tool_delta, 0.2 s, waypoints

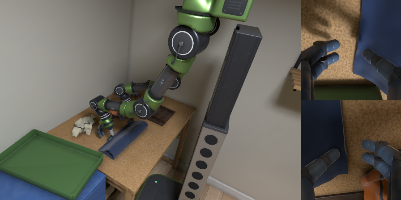R -65 888 1132, -6 100 4, -86 -7 50, 35, tips 0 -27 145, 12 26 146, -12 25 146. L -170 888 947, -6 100 4, 87 7 -49, 36, tips 0 27 145, 12 -26 146, -12 -26 147. Base. Camera 939, 7 52 85, 99 -13 0

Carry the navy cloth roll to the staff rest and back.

R500501490499500500499t500500500i500500500m500500500 L501500490502500500501t500500500i500500500m500500500 B500500500
